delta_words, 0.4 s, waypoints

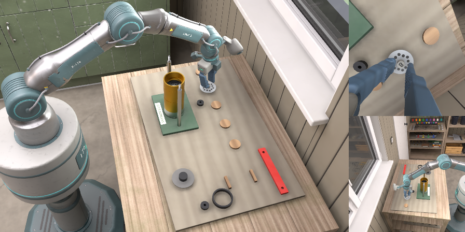R 160 1125 1152, 9 99 10, 65 -13 74, 28. Base. Camera 1182, 0 77 64, 100 0 0

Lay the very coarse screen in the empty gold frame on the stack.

R left 1 down 19 B500500500
